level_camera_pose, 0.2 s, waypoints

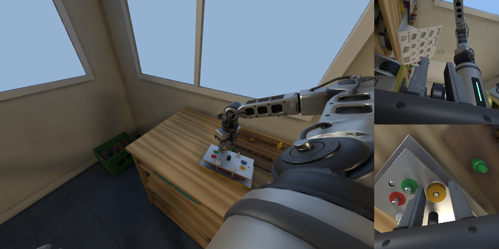R 184 457 431, 0 100 0, 87 0 49, 35. L -251 321 40, 92 0 40, 0 -100 -1, 25. Base. Camera 1322, 0 59 81, 100 0 0
R546614358500600500587500549035 L437580260592500540500400499025 B500500500

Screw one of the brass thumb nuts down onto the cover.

R546614358500600500585500553005 L437580260592499540500400499025
